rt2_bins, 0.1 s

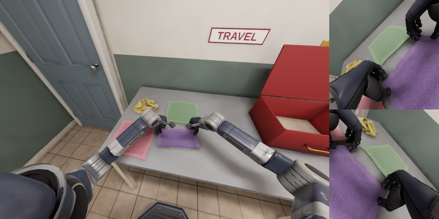R 567 -77 830, -1 0 -100, 92 38 -1, 29, tips 15 25 124, 21 69 125, 4 69 126, -13 70 122, -28 72 109. L 542 120 830, -2 0 -100, -99 15 2, 30, tips 15 -24 124, 21 -69 125, 4 -69 125, -12 -70 122, -28 -72 109. Base. Head 12 43. Camera 116 17 1406, 72 15 -68, 20 -98 0

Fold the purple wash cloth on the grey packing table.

0 128 128 128 128 128 128 176 128 128 128 128 128 128 128 128 128 128 128 128 128 128 128 128 128 127 128 128 128 177 128 128 128 128 128 128 128 128 128 128 128 128 128 128 128 128 128 128 128 128
